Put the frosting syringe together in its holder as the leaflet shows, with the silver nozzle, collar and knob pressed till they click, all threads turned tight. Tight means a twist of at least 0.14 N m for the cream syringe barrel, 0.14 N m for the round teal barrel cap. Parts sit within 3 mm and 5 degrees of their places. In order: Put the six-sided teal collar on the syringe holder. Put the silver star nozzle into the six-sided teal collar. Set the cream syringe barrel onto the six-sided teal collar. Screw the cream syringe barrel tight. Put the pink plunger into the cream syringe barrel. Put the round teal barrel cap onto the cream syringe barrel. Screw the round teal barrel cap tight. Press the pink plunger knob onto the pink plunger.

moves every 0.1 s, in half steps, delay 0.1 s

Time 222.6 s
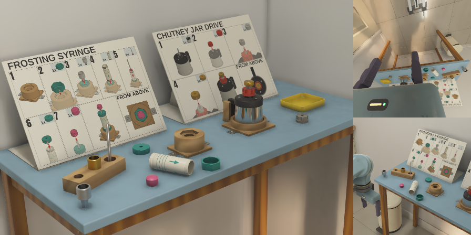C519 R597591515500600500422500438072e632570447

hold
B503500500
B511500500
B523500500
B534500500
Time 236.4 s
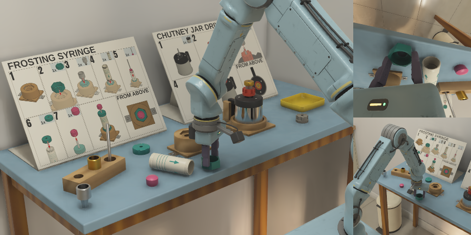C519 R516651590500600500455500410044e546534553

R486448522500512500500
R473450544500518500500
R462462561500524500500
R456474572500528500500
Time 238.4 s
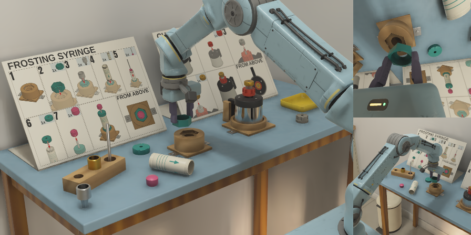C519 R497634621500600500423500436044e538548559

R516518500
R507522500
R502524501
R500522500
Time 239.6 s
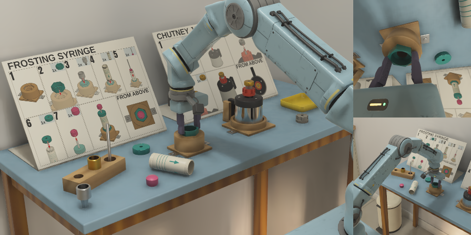C519 R501643622500600500422500437044e539551562

R500520500
R500522500
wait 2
R501512498
R501504498
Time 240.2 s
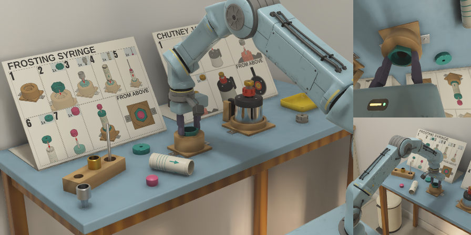C519 R501643622500600501422500437044e539551562

R501498498
R501494498
hold
hold
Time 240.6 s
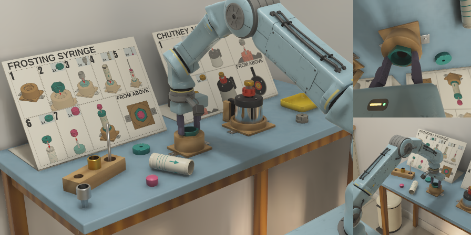C519 R501643622500600501422500437045e539550562

R501496498
R501498498500500500511
hold
R502500501
hold
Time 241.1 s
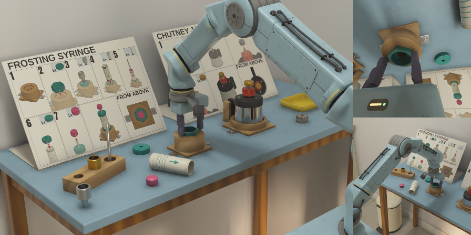C519 R501643621500600501422500437056e539550561

hold
hold
R500482500
R494466494
R479454473500500500500
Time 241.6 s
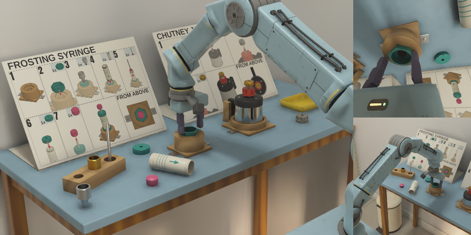C519 R501641621500600500422500437056e539550561

R459460449
R442472430
R435484418500500500491
R431492413
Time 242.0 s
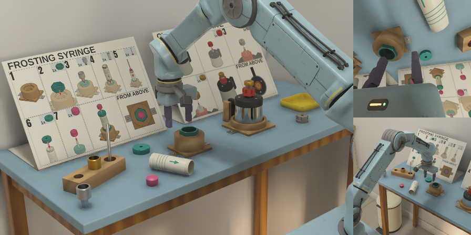C519 R491633609500600500422500437056e536543554

R429494412
R429498412498500499500
R432498416
R432500416
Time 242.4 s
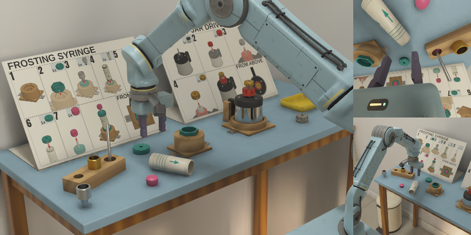C519 R476632590500600500422500437047e528540542

R431498413
R433500414
R433500414
R432500416
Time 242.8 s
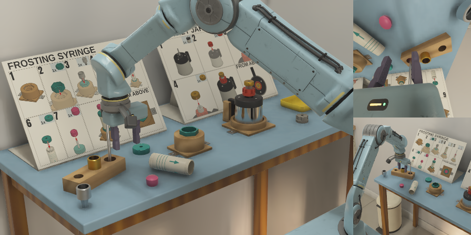C519 R460632571500600500422500437047e521541532

R433500417
R433500414
R432500416
R440498426
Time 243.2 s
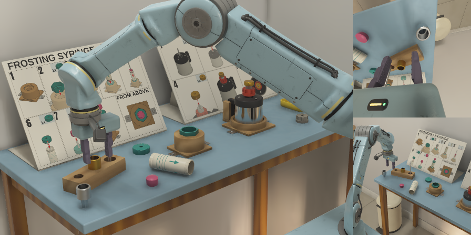C519 R446632552500600500422500437047e513544521

R454498441
R477500469
hold
hold
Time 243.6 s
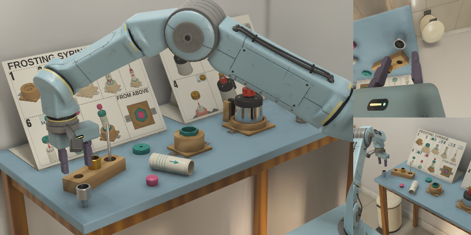C519 R437632542500600500422500437047e508549514

hold
hold
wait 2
R505518503
R512536507
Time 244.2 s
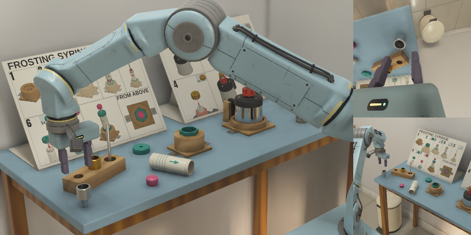C519 R437632542500600500422500437047e508549514

R515544509
R514540508
R509532505
R502522504
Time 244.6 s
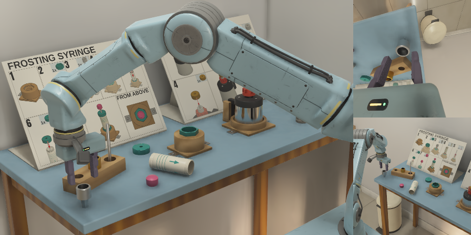C519 R440640544500600500422500437047e507551516

R502518501
R502516501
R502510501
hold
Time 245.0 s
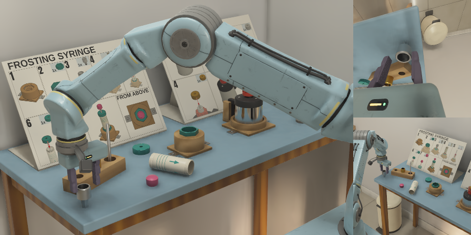C519 R441644544500600500422500437047e506553517

hold
R500498500500500500460
R500500500500500500460
R500500500500500500460
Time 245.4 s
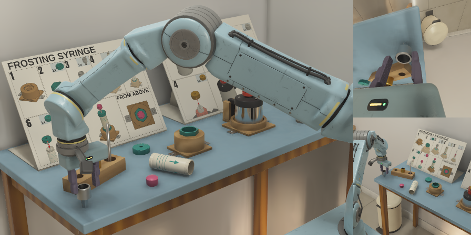C519 R441645544500600500422500437039e506553517

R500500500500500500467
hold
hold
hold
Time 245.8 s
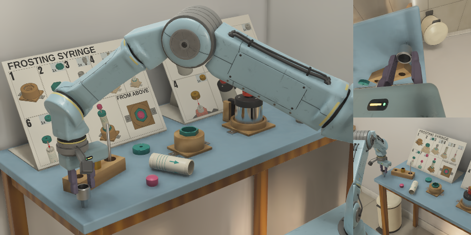C519 R441645544500600500422500437031e506553517

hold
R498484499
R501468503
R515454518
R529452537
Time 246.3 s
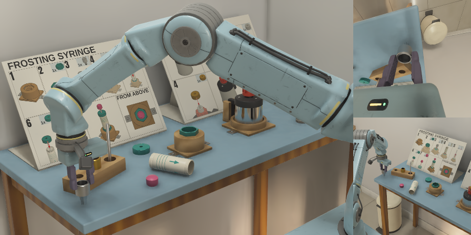C519 R441641544500600500422500437031e507551517

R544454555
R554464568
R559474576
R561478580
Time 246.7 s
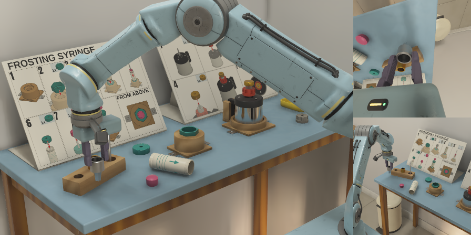C519 R450632556500600500422500437033e514543522

R563482578
R561484580
R561486577
R561488577
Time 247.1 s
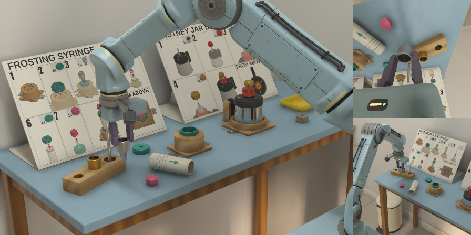C519 R464628573500600500422500437031e523538531

R561490580
R561490580
R561492580
R561494577
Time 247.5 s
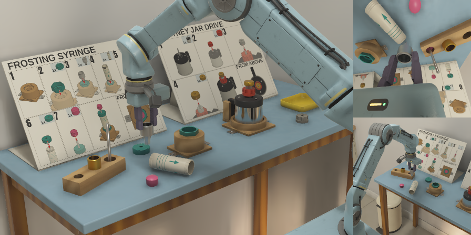C519 R477625591500600500422500437031e530537540

R563496581
R561496580
R563498581
R559504576
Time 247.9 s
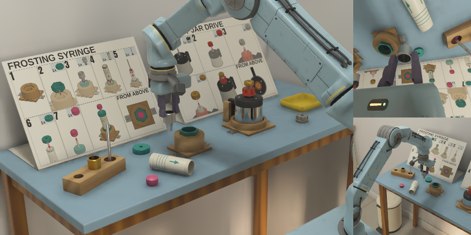C519 R491624608500600500422500437031e537538550

R549512562
R533516541
R517512522
hold
